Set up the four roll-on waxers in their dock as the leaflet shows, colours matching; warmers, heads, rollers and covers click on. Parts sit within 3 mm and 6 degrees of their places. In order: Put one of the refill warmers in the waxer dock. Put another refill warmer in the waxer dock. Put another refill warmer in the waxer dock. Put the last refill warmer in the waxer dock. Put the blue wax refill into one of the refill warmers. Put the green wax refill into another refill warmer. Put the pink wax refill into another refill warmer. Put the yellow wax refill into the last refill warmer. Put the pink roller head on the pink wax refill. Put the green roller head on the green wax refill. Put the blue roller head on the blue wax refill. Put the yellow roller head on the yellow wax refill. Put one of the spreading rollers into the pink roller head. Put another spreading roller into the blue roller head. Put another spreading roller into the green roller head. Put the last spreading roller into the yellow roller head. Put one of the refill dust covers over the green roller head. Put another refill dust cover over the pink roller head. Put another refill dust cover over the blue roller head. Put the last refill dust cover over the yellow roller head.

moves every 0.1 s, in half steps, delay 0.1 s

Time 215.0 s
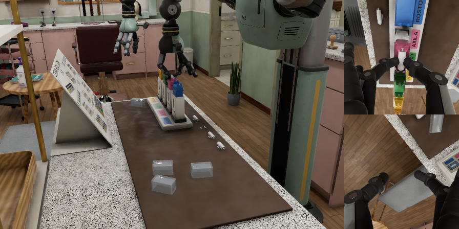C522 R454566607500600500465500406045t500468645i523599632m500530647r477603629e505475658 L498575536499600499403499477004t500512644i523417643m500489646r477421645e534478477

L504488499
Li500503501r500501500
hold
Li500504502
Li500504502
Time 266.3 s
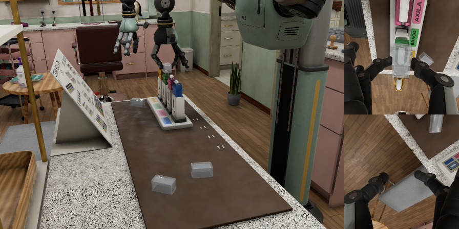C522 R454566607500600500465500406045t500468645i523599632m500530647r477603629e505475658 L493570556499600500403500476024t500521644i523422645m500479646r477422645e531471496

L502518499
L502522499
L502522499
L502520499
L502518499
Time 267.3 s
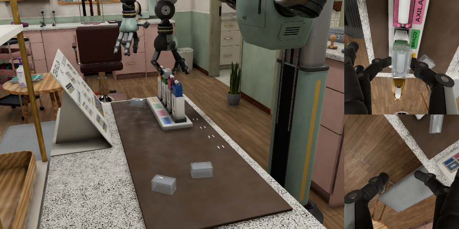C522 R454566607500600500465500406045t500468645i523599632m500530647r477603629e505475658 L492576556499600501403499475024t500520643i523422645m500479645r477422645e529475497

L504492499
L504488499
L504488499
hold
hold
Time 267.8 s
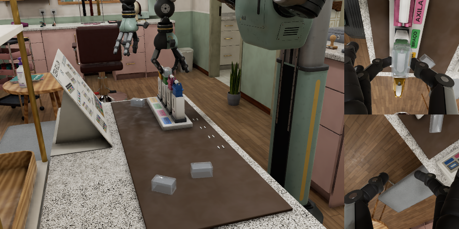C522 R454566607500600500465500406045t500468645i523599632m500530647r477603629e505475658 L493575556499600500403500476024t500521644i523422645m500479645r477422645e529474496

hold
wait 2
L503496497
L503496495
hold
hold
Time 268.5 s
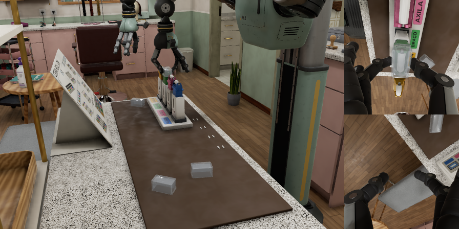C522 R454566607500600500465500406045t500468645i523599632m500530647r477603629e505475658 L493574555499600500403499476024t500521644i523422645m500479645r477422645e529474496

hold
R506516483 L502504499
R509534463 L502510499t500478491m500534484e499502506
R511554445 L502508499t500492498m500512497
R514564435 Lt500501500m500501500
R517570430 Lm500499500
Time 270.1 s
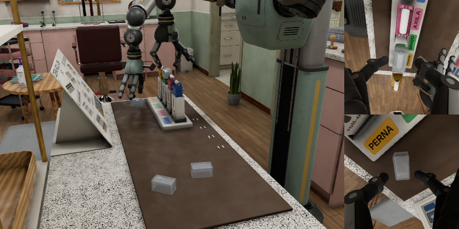C522 R461604571500600500465500406045t500468645i523599632m500530647r477603629e491495630 L494567546499600500406499465045t500532644i523400632m500470646r477402633e535470484

L523502388500464500500e536504410
L523502388500464498500i500499499e541506415
R502498500 L521502390499464498500e547506417
L520504392498466500500r500498498
L520502392498466500500
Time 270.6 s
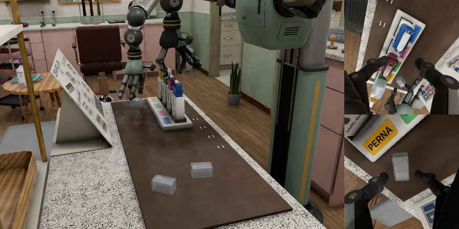C522 R461604571500600500465500406045t500468645i523599632m500530647r477603629e491495630 L500568516499600500423500436045t500533645i523398629m500470646r477399631e547471460

L522504392500466500500
L523504390500464500500
L519506398498466500500e552514449
L518512401498468500500e547514458
L518526410498470500500
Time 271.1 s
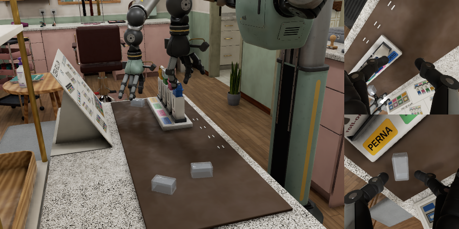C522 R461604571500600500465500406045t500468645i523599632m500530647r477603629e491495630 L505570489500600501445500417045t500533645i523398629m500470646r477399631e561475445

L517540414498472500500
L515550411498472500500
L518554410500470500500
L518554408500470502500e536536472
L519554406498470501500e532530477
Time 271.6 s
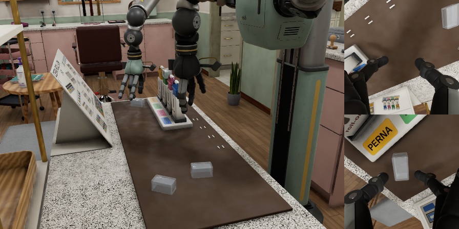C522 R461604571500600500465500406045t500468645i523599632m500530647r477603629e491495630 L510581464500600501470501405045t500533645i523398629m500470646r477399631e573485434

L519552406498470500500e526538479
L517552412500470500500e524552479
L516552415498472500500
L515546421498474501500
L510532441498480501500e513534491
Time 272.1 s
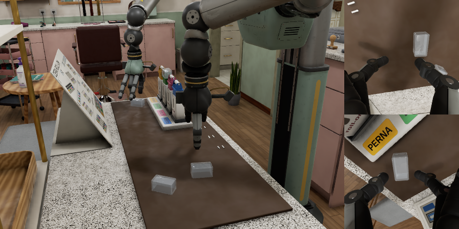C522 R461604571500600500465500406045t500468645i523599632m500530647r477603629e491495630 L515598436501600500500500400045t500533645i523398629m500470646r477399631e583497428

L509520461500486502500
L507510481
hold
L501498504498500500500
hold
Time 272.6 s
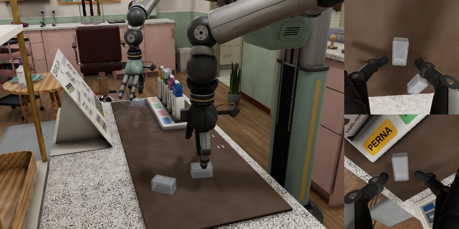C522 R461604571500600500465500406045t500468645i523599632m500530647r477603629e491495630 L517602428500600500509500400045t500533645i523398629m500470646r477399631e584501427

hold
hold
hold
R501498502 L499496504
L499496506
hold
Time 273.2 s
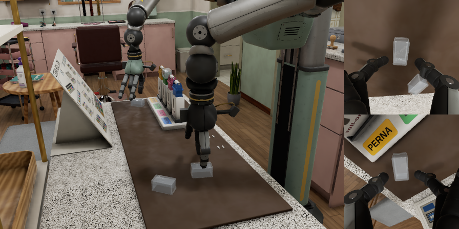C522 R461604571500600500465500406045t500468645i523599632m500530647r477603629e491495630 L517602429500600500509500400045t500533645i523398629m500470646r477399631e584501427

hold
hold
L503504503
L505512503500502500500
L505520503
L503524503
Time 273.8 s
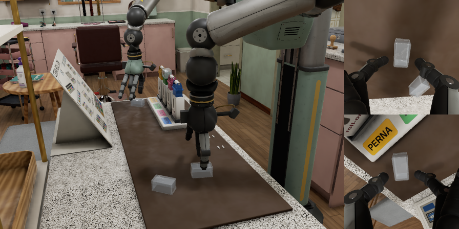C522 R461604571500600500465500406045t500468645i523599632m500530647r477603629e491495630 L517604429500600500508500400045t500533645i523398629m500470646r477399631e584501427

L501526502e489522502
L501524502t500498500m500501501r500498498e496524499
L503516503t500494500m500505501
L501508502t500491500m500508500
Lt500489500m500511500r500498498
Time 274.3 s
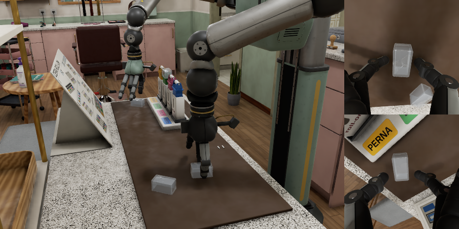C522 R461603571500600500465500406045t500468645i523599632m500530647r477603629e491496630 L517611429500600500508500400037t500528645i523398629m500473647r477399631e583506427

Lt500489500m500511500
Lt500492498i500501501m500511497r500499499
Lt500483493i500504504m500527488r500501501
Lt500473487i500506505m500540477r500504503
Lt500473487i500506505m500540477r500506505
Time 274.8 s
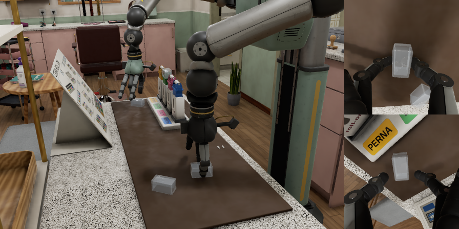C522 R461604571500600500465500406045t500468645i523599632m500530647r477603629e491496630 L517611429500600500508500400025t500522645i523401632m500479647r477402633e583506427

L501494504t500471485i500506505m500543474r500507505
L500478518500506500500t500471486i500506505r500507505
L495458536500512500500i500507505m500544474r500506504
L492444558500522500500r500506504
L489438578500528500500
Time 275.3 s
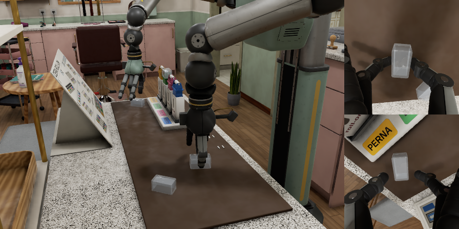C522 R461604571500600500465500406045t500468645i523599632m500530647r477603629e491496630 L516605434500600500501500400024t500521644i523409639m500479647r477410639e583504427

L487438587500532500500i500504502r500504503
L486440589500534500500e465466516
L486442591500534498500i500505503r500501500
L486442591500532498500i500505503r500497498e455460524
L486442589502532500500e456452530
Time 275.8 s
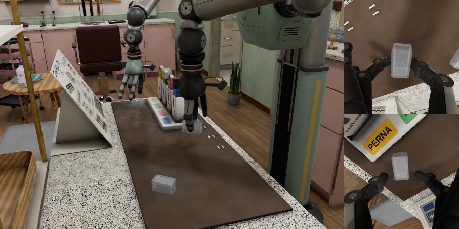C522 R461604571500600500465500406045t500468645i523599632m500530647r477603629e491495630 L511588460500600500468500405024t500521644i523416643m500479647r477416643e574494431

L488442590502534500500e454448536
L488442592500534498500e453444540
L488442592500534498500e451442548
L486444591500534500500e453448550
L486450589500534500500e455460549
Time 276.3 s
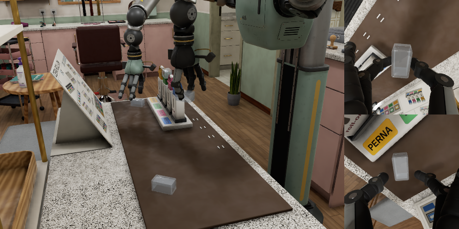C522 R461604571500600500465500406045t500468645i523599632m500530647r477603629e491495630 L508574482500600500442500418024t500521644i523418644m500479647r477413641e565482440

L486458589502534500500e458456556
L487470587502532499500e458454562
L486482593500534500500e451466566
L487496598500536500500e447484567
L485500603502538500500
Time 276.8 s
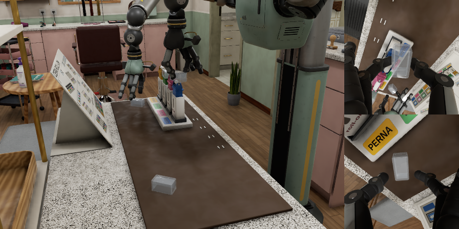C522 R461604571500600500465500406045t500468645i523599632m500530647r477603629e491495630 L503566507500600500419500441024t500521644i523418644m500479647r477413641e553470455

L484500601502538500500
L487502596500536500500
L489504586500534500500
L492504566502526500500
L496504542502516500500e483498537
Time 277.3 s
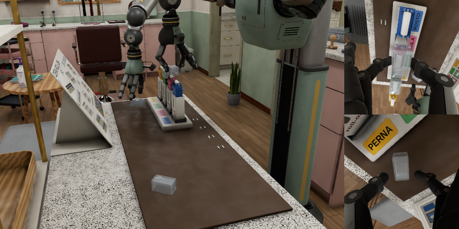C522 R461604571500600500465500406045t500468645i523599632m500530647r477603629e491495630 L498567533501600500404500472024t500521644i523418644m500479647r477413641e538469477

L499502520502508500500e491498520
hold
hold
hold
hold
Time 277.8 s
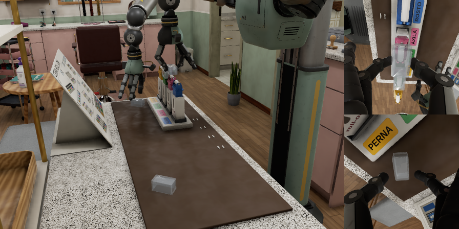C522 R461604571500600500465500406045t500468645i523599632m500530647r477603629e491495630 L498567536500600500403501476024t500521644i523418644m500479647r477413641e538468479

L502498500
L502498499
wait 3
L500506500498500500500
L500512502
L500514502
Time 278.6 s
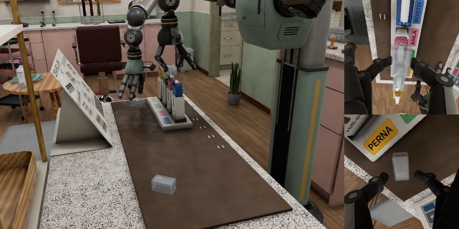C522 R461604571500600500465500406045t500468645i523599632m500530647r477603629e491495630 L497568536501600500403501476024t500521644i523418644m500479647r477413641e537468479

L500512500
L502512499500502502500
L504514499
L504518501500500500500
L502522500
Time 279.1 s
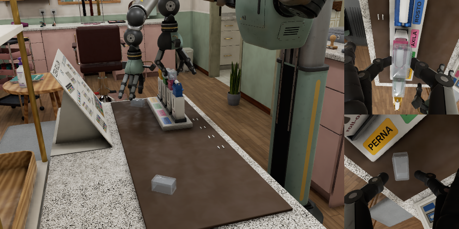C522 R461604571500600500465500406045t500468645i523599632m500530647r477603629e491495630 L497573536500600499403500476024t500521644i523418644m500479647r477413641e535471480

L502522500
L502526499
L502532499
L502536499
L502536499m500543476
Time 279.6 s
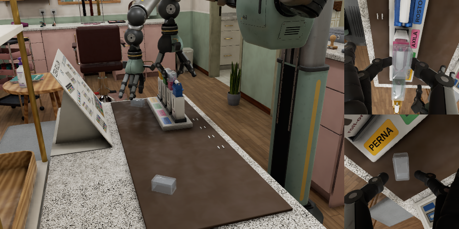C522 R461604571500600500465500406045t500468645i523599632m500530647r477603629e491495629 L497577536500600499403500476024t500521644i523418644m500479645r477413641e534474480

L502518499
L504510499
L502498499
L502492499
L502488499
